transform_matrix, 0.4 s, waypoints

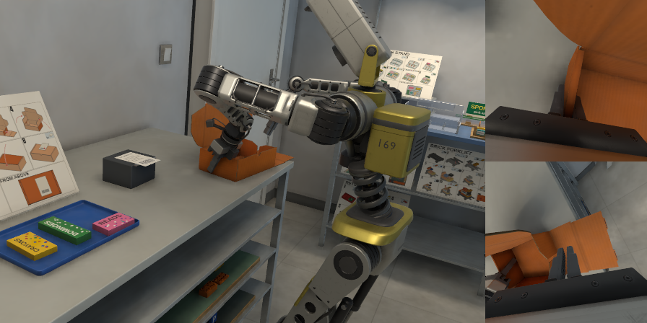R 487 -265 100, 26 32 -91, -16 -91 -37, 6. L 495 57 22, 46 -1 -89, -2 -100 0, 9. Base. Camera -393 1252 540, 52 -80 -31, -82 -57 10
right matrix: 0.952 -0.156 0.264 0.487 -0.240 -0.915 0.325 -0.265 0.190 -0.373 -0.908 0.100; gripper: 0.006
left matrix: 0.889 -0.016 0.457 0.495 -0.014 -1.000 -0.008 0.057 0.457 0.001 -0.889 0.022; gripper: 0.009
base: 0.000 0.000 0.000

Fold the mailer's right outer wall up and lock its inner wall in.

right matrix: 0.919 -0.283 0.273 0.486 -0.388 -0.765 0.514 -0.344 0.063 -0.578 -0.813 0.053; gripper: 0.000
left matrix: 0.883 -0.018 0.469 0.496 0.015 -0.998 -0.068 0.060 0.469 0.067 -0.881 0.018; gripper: 0.000
base: 0.000 0.000 -0.001
